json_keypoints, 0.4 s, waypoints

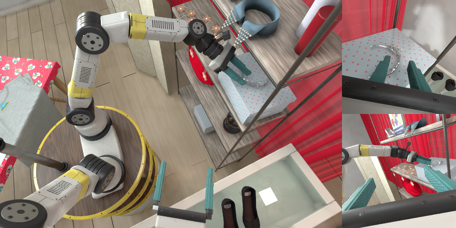R 409 -318 689, 49 87 -7, 86 -50 -7, 110. L 767 -56 546, 54 -69 -49, -79 -62 0, 40. Camera 378 -402 1240, 9 41 -91, 93 -36 -8
{"right": {"points": [349.2, -422.2, 696.9, 352.4, -285.8, 693.5, 464.7, -350.6, 684.0]}, "left": {"points": [702.5, 26.7, 605.1, 743.4, -74.4, 546.6, 790.5, -37.4, 546.4]}}

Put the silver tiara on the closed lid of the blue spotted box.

{"right": {"points": [349.0, -421.9, 697.2, 352.4, -285.5, 693.5, 464.6, -350.5, 684.2]}, "left": {"points": [633.3, 101.6, 615.9, 673.4, 1.2, 555.8, 720.6, 38.1, 555.6]}}
